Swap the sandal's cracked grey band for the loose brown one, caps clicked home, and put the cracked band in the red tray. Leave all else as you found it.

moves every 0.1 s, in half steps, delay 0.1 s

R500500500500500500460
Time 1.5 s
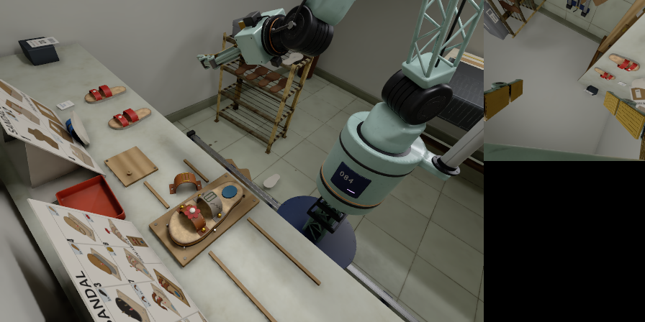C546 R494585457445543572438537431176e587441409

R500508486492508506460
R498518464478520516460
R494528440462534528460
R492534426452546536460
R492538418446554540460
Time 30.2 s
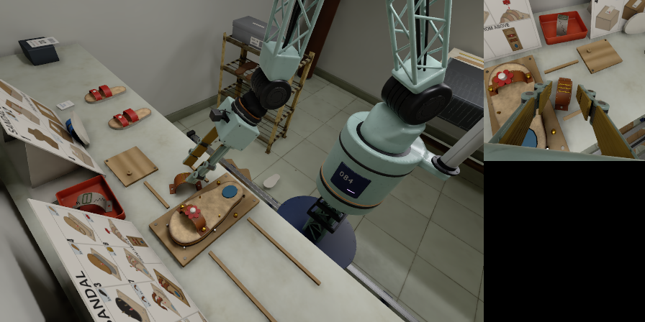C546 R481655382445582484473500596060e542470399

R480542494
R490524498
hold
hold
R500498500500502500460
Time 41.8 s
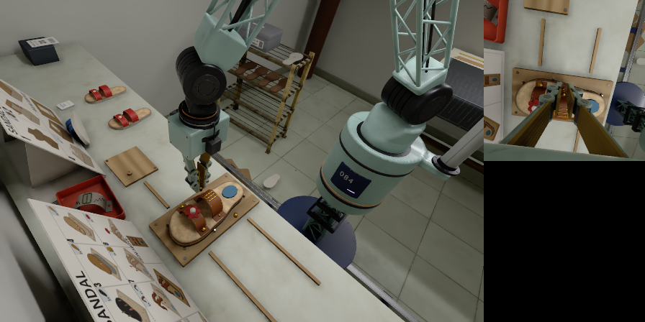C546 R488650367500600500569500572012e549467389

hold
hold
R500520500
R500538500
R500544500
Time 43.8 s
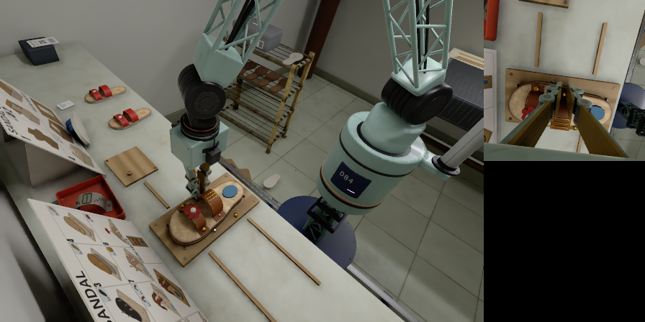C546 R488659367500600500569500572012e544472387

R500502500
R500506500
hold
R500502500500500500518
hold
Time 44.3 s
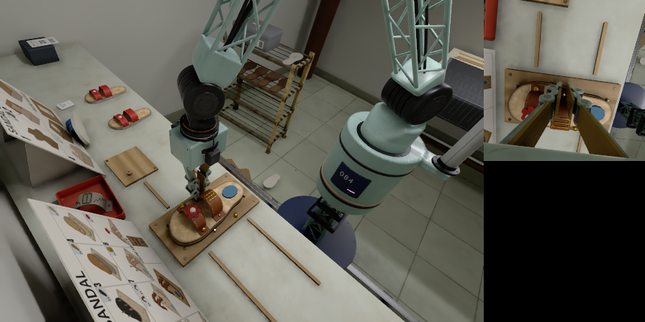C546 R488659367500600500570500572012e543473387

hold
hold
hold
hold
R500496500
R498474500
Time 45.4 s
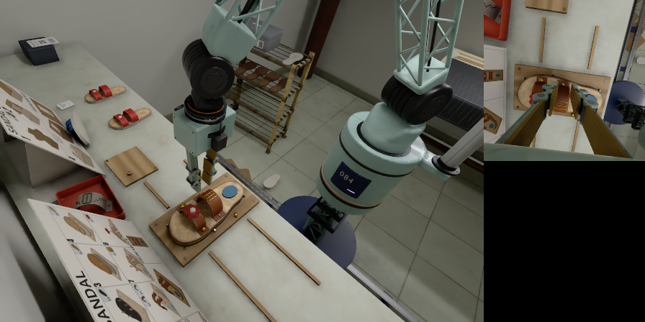C546 R492644366499600500569501572030e553464390

R598502454
R598508454
R590520458
R580534464
R554542476
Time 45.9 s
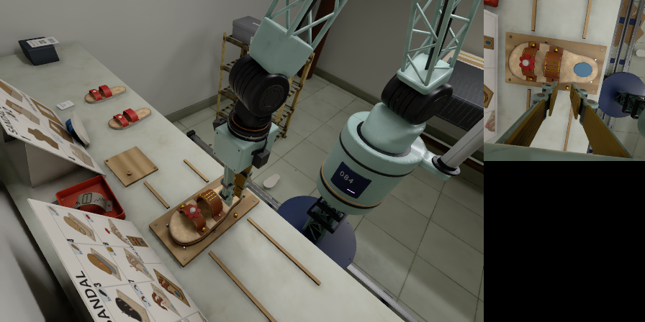C546 R515646355498600500569501572030e566457382

R526540490
R506528498
hold
hold
hold
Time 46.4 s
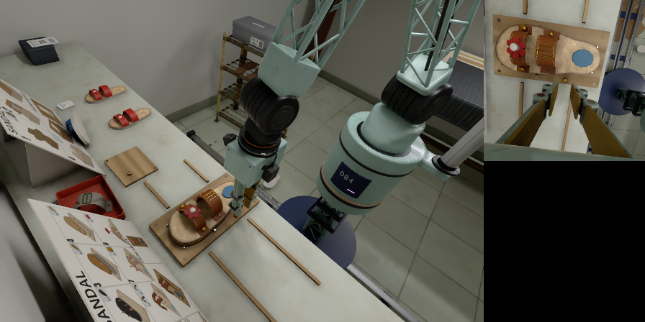C546 R520652353500600500570500572030e563460377

hold
hold
R500524500
R502546500
R500556500
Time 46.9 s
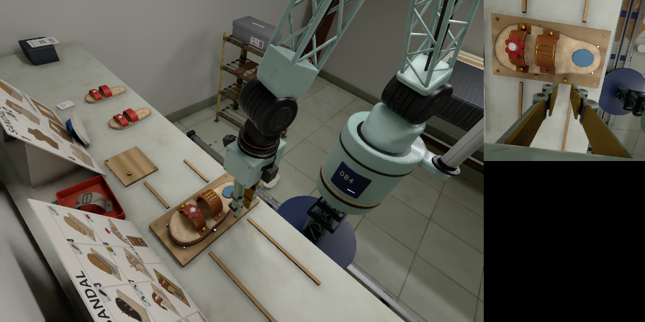C546 R520655353500600500569500572030e562461377

R502546500
R500538500
R500532500
R500518500
hold
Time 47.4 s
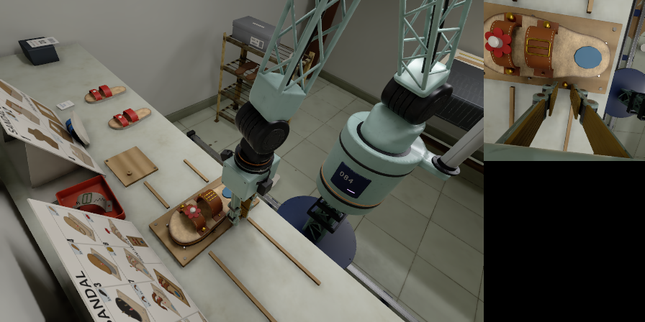C546 R520666353501600500569500572030e554469372

hold
hold
R500500500500500500470
hold
hold
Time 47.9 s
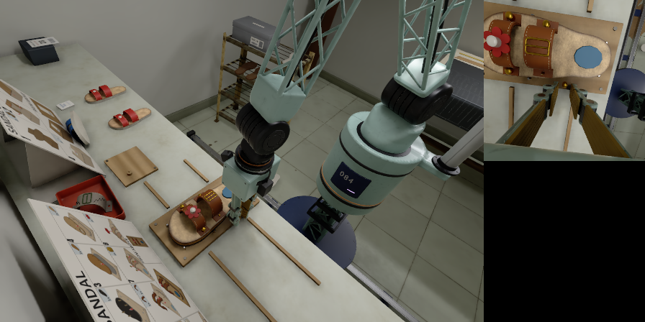C546 R521666353500600500569500572022e553470371

hold
hold
hold
R500478500
R498456500
R492432496
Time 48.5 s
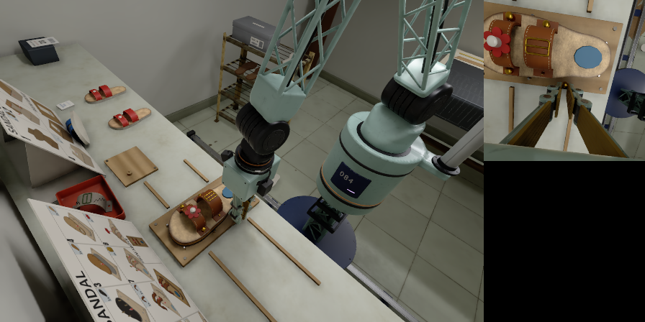C546 R520665353500600500569500572012e554469372

R480428492
R460442484
R444468478
R444492478
R458500484
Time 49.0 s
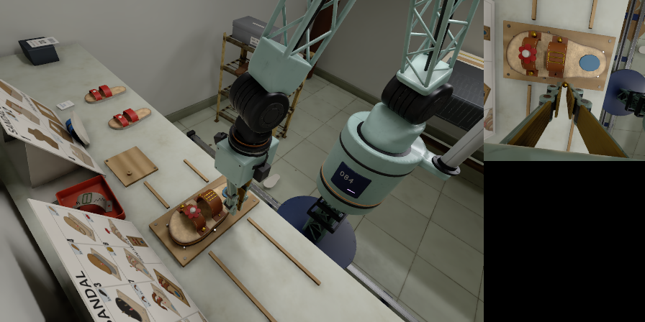C546 R513650350500600500570500572012e562462377

R478500492
hold
hold
hold
hold
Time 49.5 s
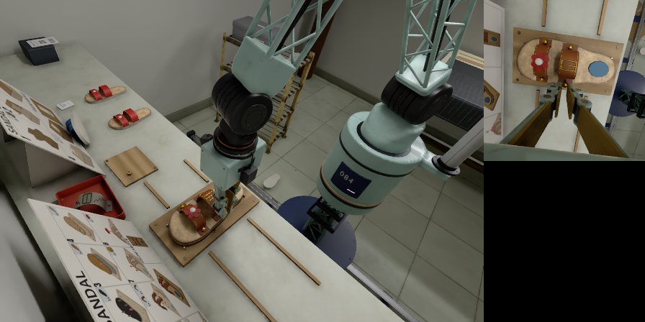C546 R508650348500600500569500572012e559463376

R500518500
R500536500
R500542500
R500530500
R500522500
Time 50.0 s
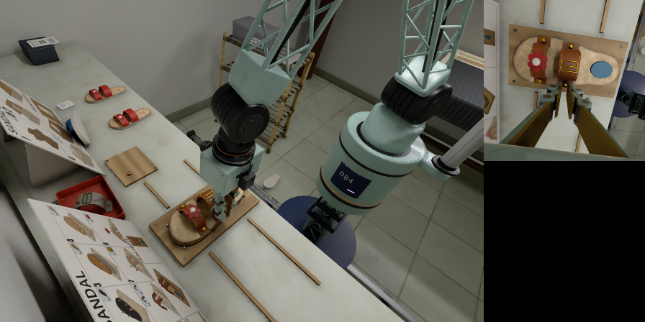C546 R508656348501600500569499572012e556467374

R500520500
R500516500
R500512500
R500512500
hold
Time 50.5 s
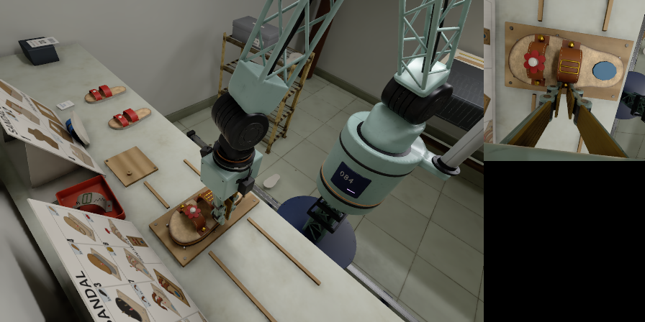C546 R508660348500600500569500572012e554469373

hold
R500506500
R500500500
R500496500
R500492500
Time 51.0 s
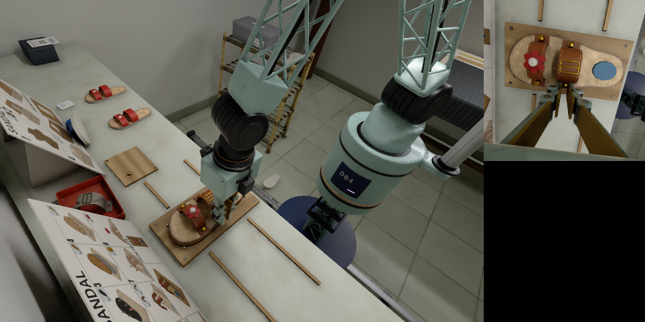C546 R508660348500600500569500572012e554469373

hold
hold
hold
hold
R500502500
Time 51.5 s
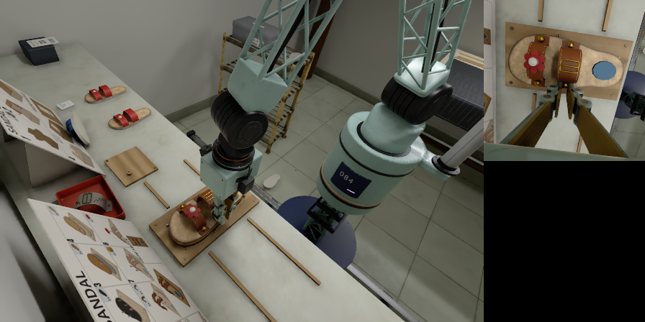C546 R508659348500600500569500572012e554469373

R500506500
hold
R500502500500500500518
hold
hold
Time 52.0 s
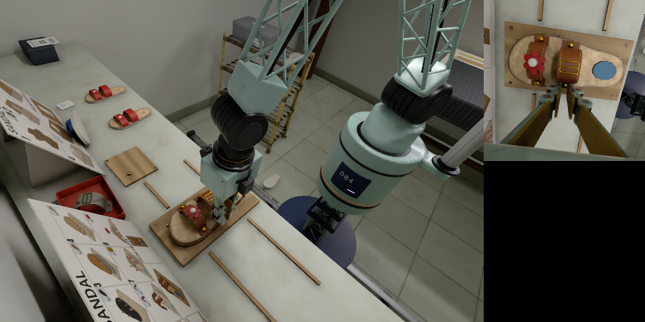C546 R508660348500600500569500572025e553469373

hold
R500496500
R500476500
R502450498500500502500
R504426498494500508500
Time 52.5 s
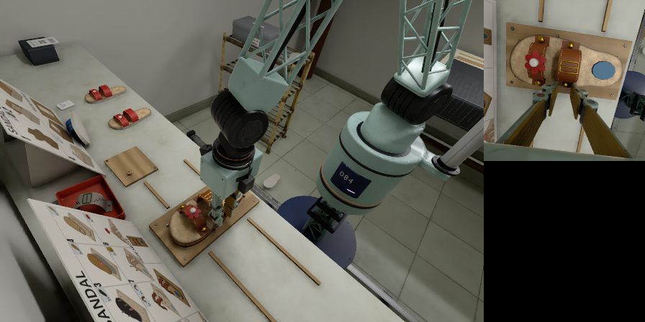C546 R508657348500600500569500572030e554468374

R504416496490500516500
R502412496484500524500
R502414496482500528500
R502416498482500530500
R502414496484500532500
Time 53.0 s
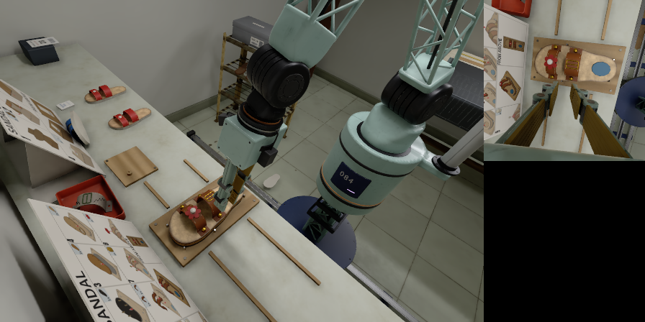C546 R508635347482598488567521571030e573452384

R502416494484500532500
R502422494486500530500
R502438498488500524500
R502458498492500516500
R500480498496500508500
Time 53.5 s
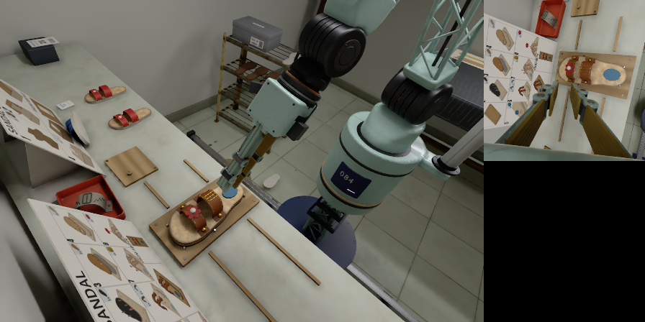C546 R509616346458588477559546567030e595440394

R498494498
hold
hold
hold
hold
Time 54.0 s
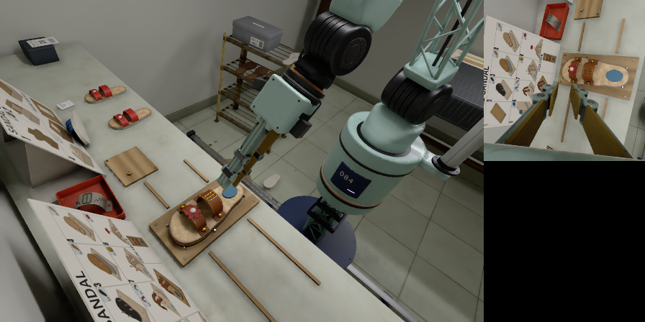C546 R509615346456587476558548566030e597439395

R500500500
hold
hold
hold
hold
